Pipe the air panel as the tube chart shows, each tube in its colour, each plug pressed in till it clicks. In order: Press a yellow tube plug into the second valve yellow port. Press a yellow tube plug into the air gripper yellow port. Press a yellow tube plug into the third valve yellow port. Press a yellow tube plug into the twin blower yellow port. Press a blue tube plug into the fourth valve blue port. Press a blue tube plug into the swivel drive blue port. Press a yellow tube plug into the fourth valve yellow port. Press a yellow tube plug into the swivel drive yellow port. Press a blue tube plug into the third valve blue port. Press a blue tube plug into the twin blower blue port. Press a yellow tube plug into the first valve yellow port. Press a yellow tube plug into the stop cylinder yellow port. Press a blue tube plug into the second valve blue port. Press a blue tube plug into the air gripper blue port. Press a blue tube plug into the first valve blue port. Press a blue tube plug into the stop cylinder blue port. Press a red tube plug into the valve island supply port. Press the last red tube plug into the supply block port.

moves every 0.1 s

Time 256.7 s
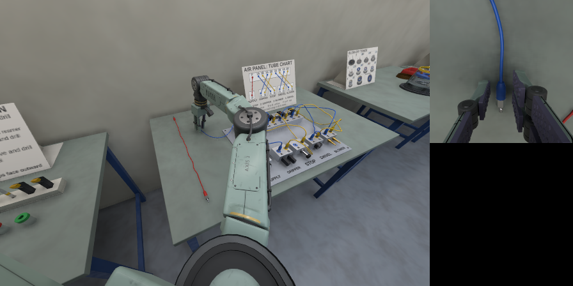C543 R479626414492600501430495429027e526564334

R500513500
hold
R500502500
hold
R500502500500500500474
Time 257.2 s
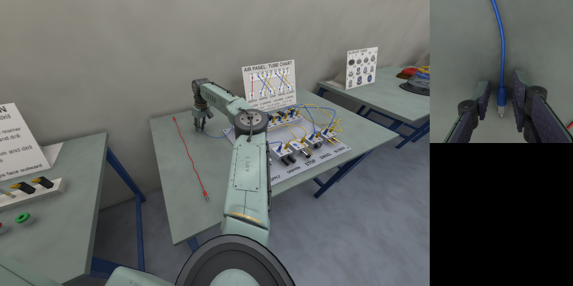C543 R479627415492600501430495429027e526565334

hold
hold
hold
hold
